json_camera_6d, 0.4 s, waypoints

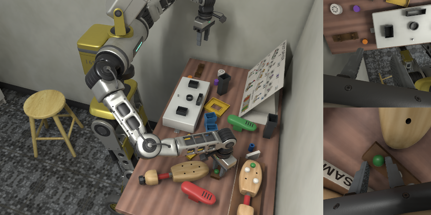R 238 261 1166, 1 71 70, -56 -58 60, 31. L 199 -327 1363, 1 71 70, -65 54 -54, 50. Base. Camera 1037, -1 -71 -70
{"right": {"position": [0.238, 0.261, 1.166], "rotation": [-0.831, 0.397, -0.390, -0.556, -0.578, 0.597], "gripper": 0.031}, "left": {"position": [0.199, -0.327, 1.363], "rotation": [0.761, 0.453, -0.464, -0.649, 0.538, -0.539], "gripper": 0.050}, "base": [0.000, 0.000, 0.000]}

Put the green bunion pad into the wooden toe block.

{"right": {"position": [0.238, 0.261, 1.166], "rotation": [-0.831, 0.398, -0.389, -0.556, -0.577, 0.598], "gripper": 0.000}, "left": {"position": [0.199, -0.327, 1.363], "rotation": [0.761, 0.453, -0.464, -0.649, 0.538, -0.539], "gripper": 0.050}, "base": [0.000, 0.000, 0.000]}
